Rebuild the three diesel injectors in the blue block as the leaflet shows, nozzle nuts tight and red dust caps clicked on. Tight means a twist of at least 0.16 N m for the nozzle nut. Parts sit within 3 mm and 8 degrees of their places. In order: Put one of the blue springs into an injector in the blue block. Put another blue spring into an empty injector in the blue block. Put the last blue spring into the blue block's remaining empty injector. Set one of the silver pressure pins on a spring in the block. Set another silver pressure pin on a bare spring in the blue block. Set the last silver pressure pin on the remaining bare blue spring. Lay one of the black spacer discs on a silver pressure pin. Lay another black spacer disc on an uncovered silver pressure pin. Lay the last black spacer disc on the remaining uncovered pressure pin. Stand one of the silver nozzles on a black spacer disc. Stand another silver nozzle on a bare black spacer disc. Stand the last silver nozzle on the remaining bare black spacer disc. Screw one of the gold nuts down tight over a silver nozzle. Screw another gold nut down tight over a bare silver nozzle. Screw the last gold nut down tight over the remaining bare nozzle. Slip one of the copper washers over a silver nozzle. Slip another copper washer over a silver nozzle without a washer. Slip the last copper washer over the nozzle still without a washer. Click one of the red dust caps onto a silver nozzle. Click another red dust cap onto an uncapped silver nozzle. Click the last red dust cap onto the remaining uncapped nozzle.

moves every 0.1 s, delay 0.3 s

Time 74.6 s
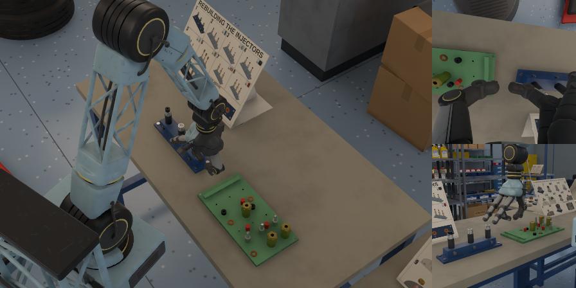C548 R493832526496600506438493578016t500479658i530624657m500518660r470624657e461664472

R520510463500487500500
R514516474500493500500
R507517485
R503512494
R500505498
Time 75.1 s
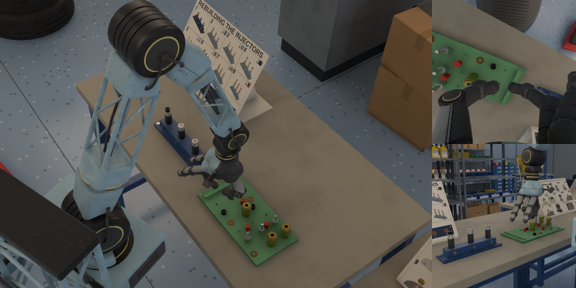C548 R506835502492600506417490555016t500479658i530624657m500518660r470624657e470664462

R500502500
hold
hold
hold
hold
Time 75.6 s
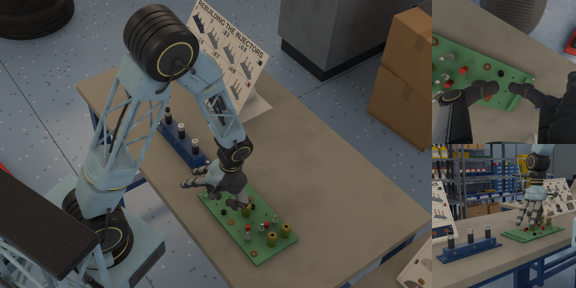C548 R508840498492600505416491553016t500479658i530624657m500518660r470624657e476667463

R500511500
R501521500
R501526500
R501523499
R500518499
